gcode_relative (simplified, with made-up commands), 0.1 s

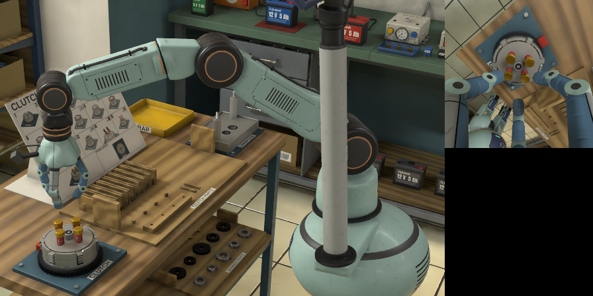R 495 406 188, 1 0 -100, 43 -90 1, 47, tips 0 -32 147, 26 16 146, -28 15 147. Base. Camera -476 1502 1049, 41 -79 -46, -88 -47 3

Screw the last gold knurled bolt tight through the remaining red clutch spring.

G91 G1 X-3.0 Y-0.7 Z5.8 A0.0 B0.0 C0.0 S59.7
